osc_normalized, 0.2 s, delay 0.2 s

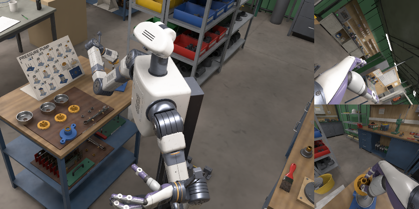R 77 -768 222, -24 -52 -82, -91 41 1, 7, tips 16 31 124, 16 60 125, 6 45 63, -10 43 56, -22 42 51. L 291 477 592, 74 -65 16, -66 -75 3, 96, tips 15 12 123, 21 -106 124, 4 -106 125, -13 -107 122, -28 -104 102. Base. Camera 437 986 1324, -29 -72 -63, -95 29 11

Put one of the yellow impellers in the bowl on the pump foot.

[0.008, 0.003, -0.077, 0.000, -0.014, -0.028, 1.00, 0.000, 0.000, 0.000, 0.000, 0.000, 0.000, 0.000, 0.000, 0.000, 0.000, 0.000, 0.000, 0.000, 0.000, 0.000, 0.000, 0.000, 0.000, 0.000, 0.000, 0.000, -1.00, 0.000, 0.000, 0.000, 0.000, 0.000, 0.000, 0.000, 0.000, 0.000, 0.000, 0.000, 0.000, 0.000, 0.000, 0.000, 0.000, 0.000, 0.000]
